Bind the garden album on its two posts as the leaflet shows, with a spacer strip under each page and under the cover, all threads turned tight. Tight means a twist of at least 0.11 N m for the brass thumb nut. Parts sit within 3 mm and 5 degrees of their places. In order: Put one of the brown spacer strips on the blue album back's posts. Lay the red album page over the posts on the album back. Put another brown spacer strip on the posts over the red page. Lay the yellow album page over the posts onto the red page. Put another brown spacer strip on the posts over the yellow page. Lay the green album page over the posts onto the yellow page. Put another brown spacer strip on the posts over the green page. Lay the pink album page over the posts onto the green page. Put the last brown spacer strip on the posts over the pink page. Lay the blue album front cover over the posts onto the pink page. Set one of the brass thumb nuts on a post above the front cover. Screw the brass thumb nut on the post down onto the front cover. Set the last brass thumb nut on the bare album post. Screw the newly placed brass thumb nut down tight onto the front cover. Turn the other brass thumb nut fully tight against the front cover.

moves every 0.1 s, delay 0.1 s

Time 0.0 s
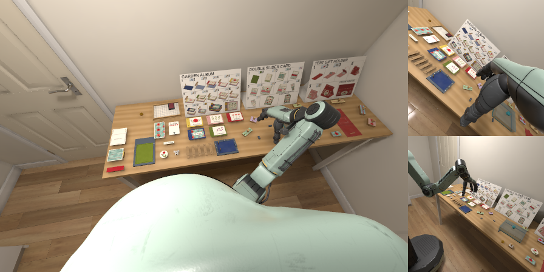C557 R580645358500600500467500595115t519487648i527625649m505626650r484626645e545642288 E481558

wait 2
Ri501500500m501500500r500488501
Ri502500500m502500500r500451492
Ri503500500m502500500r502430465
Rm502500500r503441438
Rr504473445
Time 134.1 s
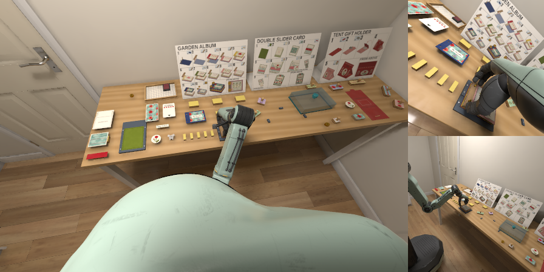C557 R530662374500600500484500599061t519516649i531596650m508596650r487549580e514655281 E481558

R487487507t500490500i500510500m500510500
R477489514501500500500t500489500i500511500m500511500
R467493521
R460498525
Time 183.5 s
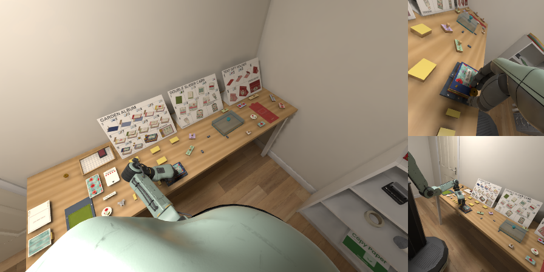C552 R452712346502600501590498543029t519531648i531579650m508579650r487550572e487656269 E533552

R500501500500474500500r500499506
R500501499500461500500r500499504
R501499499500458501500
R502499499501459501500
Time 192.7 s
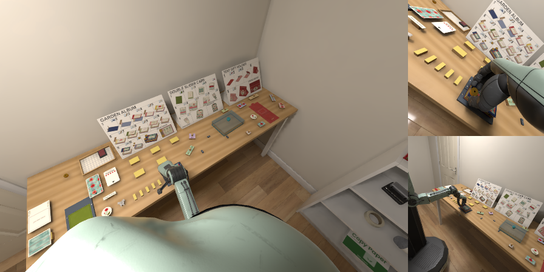C552 R452713346499600502432498574028t519533648i531580650m509579650r487548579e511662247 E533552

R500500501500471500500
R500500501500469500500
R500500500499467500500
R501500500499463499500
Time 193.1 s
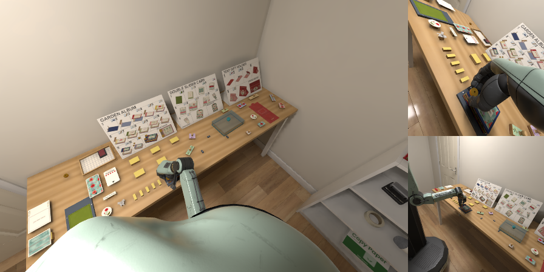C552 R452713346498600501407498536028t519533648i531580650m509579650r487548579e508662256 E533552

R501500501499460499500
R500500501499458500500
R500500500499456500500
R500500500499455499500
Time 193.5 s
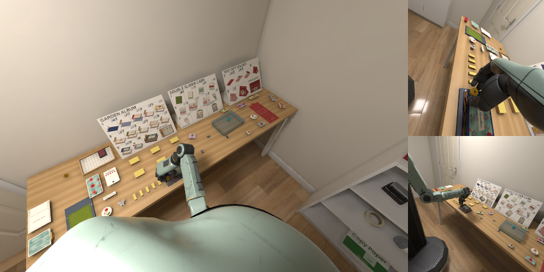C552 R452713346498600500403498474028t519533648i531580650m509579650r487548579e504658274 E533552

R500500500499455499500
R500499500499470499500
R500499500500489499500
R500500499500498499500
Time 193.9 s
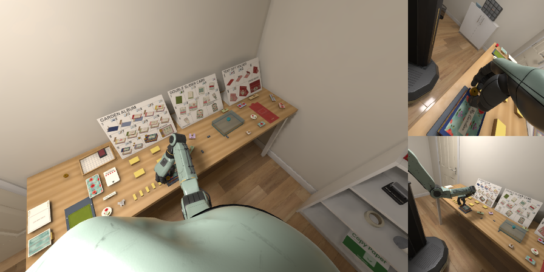C552 R452713346498600499430498429028t519533648i531580650m509579650r487548579e497651290 E533552

hold
Ri500499500m500499500
Rt500503501i500496500m500495500
Ri500495500
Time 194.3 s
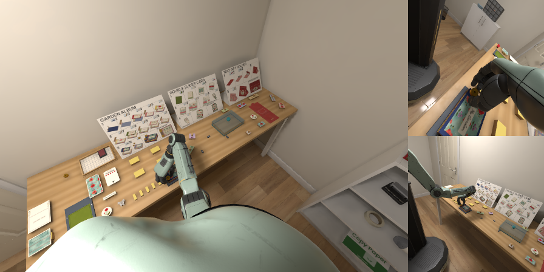C552 R452713346499600499430498428027t519533648i531579650m509579650r487548579e497650291 E533552

R501500499t500504500i500495500m500495500
R501500499t500506500i500495500m500496500
Rt501503499i500499500m500499499
Rt501506498i499499499m499498498r500501498
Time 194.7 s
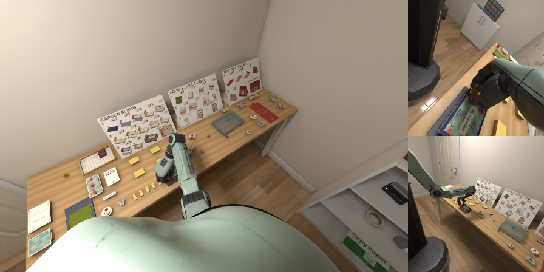C552 R452713346499600499430498428018t519536649i531573650m509574650r487548579e497650291 E533552

Rt501510497i499498499m499496498r500500496
R500500500500501500500
R500499500500514500500t500506499m500496499r500500497
R500498500500531500500r500500497
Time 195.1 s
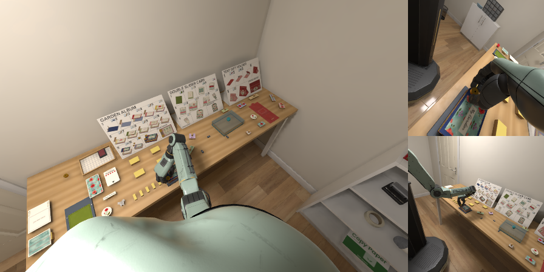C552 R452713346499600499428498431017t519538648i530574650m508574650r487548576e497650291 E533552

R500498499500539500500r500500497
R501499499501540500500t501508498i500497499m500495498r500501497
R500500499501540501500t501509498i500497499r500501497
R500500499501540501500r500501497
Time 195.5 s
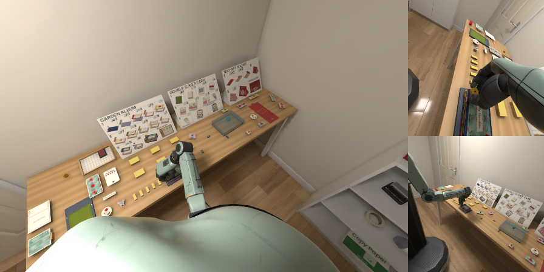C552 R452712346499600499402499483017t519538649i530573650m508574650r487549572e503657277 E533552

R500500500500539500500t501510498i499496499m500493498r500501497
R500500500500537500500
R500500500501535500500
R500500500501532500500r500502499
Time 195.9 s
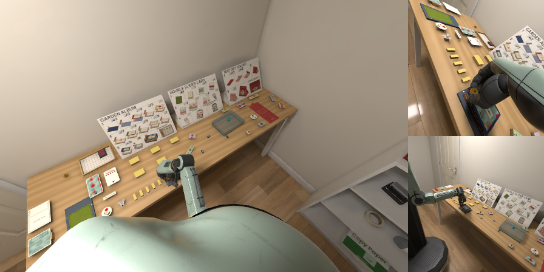C552 R452712346499600499409499541017t519538649i530573650m509574650r487550569e508661259 E533552

R500500500501530500500
R500500500501528500500
R500500500501526500500
R500500500501525500500
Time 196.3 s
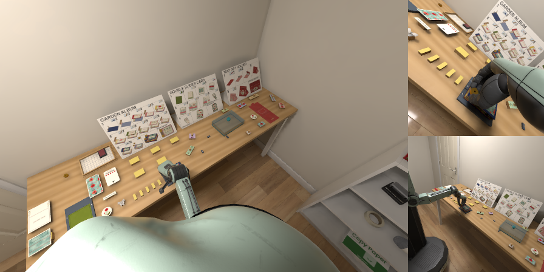C552 R452712346499600501436499577017t519538649i530573650m509574650r487552568e510662248 E533552

R500500500500525500500
R500500500500525500500
R500500500500526500500
R500500500500526500500
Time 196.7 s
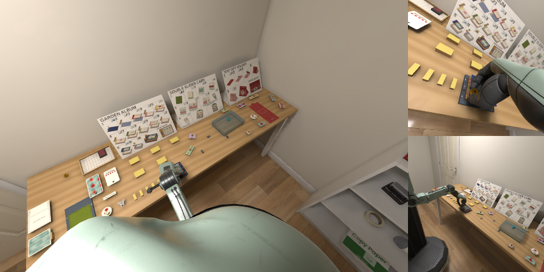C552 R452712346499600502470498595017t519537649i530573650m509574650r487552568e512662245 E533552

R500500500500527500500
R500500500500529499500
R500500501500531499500
R500500501500533500500
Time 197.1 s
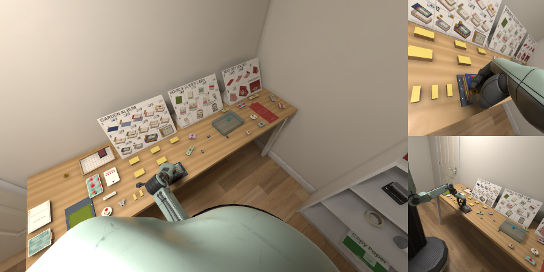C552 R452712346500600502513498599017t519537649i530573650m509574650r487552568e509662249 E533552

R501500500500536500500
R501500500500538500500
R500500501499539500500
R500501501499539499500t500509497i500498499m499495498
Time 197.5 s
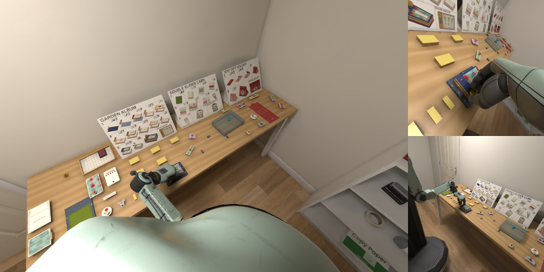C552 R452713346500600502564498577017t519537649i530572650m509573650r487552568e499661258 E533552

R500501500499527499500t500504499i500499500m500498499
R501500500t501500500i500501500m500501500
Rt500499500
Ri500501500m500501500
